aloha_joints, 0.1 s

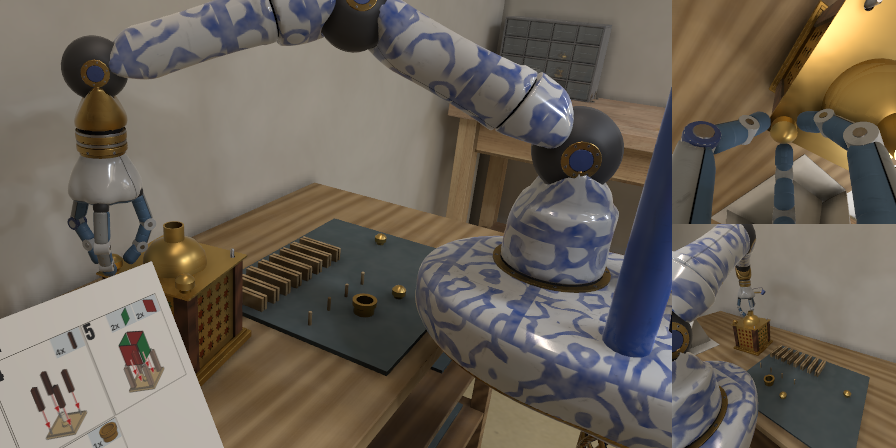R joints -18 59 38 59 -34 71 -139, 559 346 167, 1 -1 -100, -98 -19 -1, 29, tips 0 -23 146, 20 11 146, -19 11 146. Torso joints 577. Base. Camera -58 820 542, 46 -80 -39, -85 -52 6
[-0.308, 1.034, 0.657, 1.033, -0.600, 1.241, -2.429, 0.21, 0.000, -0.023, 0.146, 0.020, 0.011, 0.146, -0.019, 0.011, 0.146, 0.577, 0.000, 0.000, 0.000]

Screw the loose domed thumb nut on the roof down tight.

[-0.313, 1.033, 0.646, 1.031, -0.591, 1.240, -2.381, 0.17, 0.000, -0.019, 0.146, 0.016, 0.009, 0.146, -0.016, 0.009, 0.146, 0.577, 0.000, 0.000, 0.000]
